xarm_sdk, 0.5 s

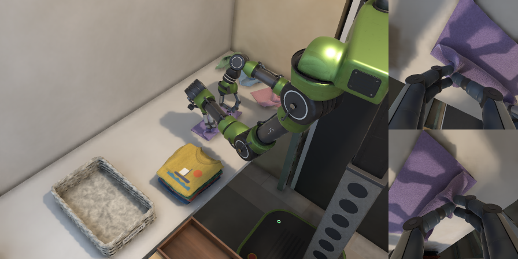R 528 -128 876, -33 7 -94, -70 -69 19, 0, tips 0 -6 141, 12 8 144, -12 7 144. L 532 9 875, -34 -4 -94, 46 -88 -13, 0, tips 0 6 142, 12 -7 145, -12 -7 145. Base. Camera -140 978 2050, 44 -54 -72, -77 -64 1
right.set_servo_cartesian([527.9, -127.8, 876.0, 168.4, 15.9, -48.9])
right.set_gripper_position(0)
right.move_thumb(0.0, -5.9, 141.4)
right.move_index(11.5, 8.1, 144.4)
right.move_middle(-11.5, 6.8, 144.1)
left.set_servo_cartesian([532.1, 9.1, 875.5, -172.0, 18.6, 30.3])
left.set_gripper_position(0)
left.move_thumb(0.0, 5.8, 141.7)
left.move_index(11.5, -7.5, 145.0)
left.move_middle(-11.5, -6.9, 144.6)
base.move(0.0, 0.0, 0.0)

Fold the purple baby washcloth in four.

right.set_servo_cartesian([543.6, -128.5, 855.9, 164.4, 20.0, -50.2])
right.move_thumb(0.0, 14.9, 128.0)
right.move_index(11.5, -10.7, 135.2)
right.move_middle(-11.5, -10.7, 134.9)
left.set_servo_cartesian([545.6, 8.6, 855.2, -168.7, 23.4, 31.3])
left.move_thumb(0.0, -15.4, 128.4)
left.move_index(11.5, 12.9, 134.8)
left.move_middle(-11.5, 12.2, 134.5)
base.move(0.0, -0.1, 0.0)
